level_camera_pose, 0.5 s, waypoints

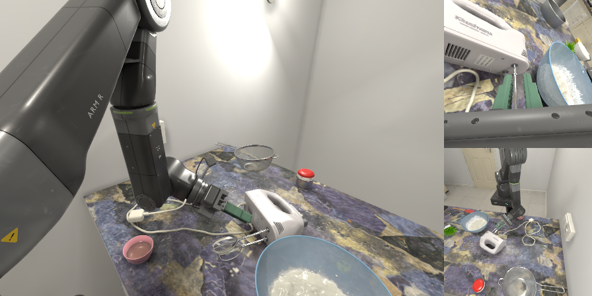R 62 368 399, 88 45 -16, 22 -68 -70, 16. Camera 457, 0 40 91, 100 -1 0
R515592350588545484522432430016

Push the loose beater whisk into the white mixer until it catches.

R519586351575560473494465407052
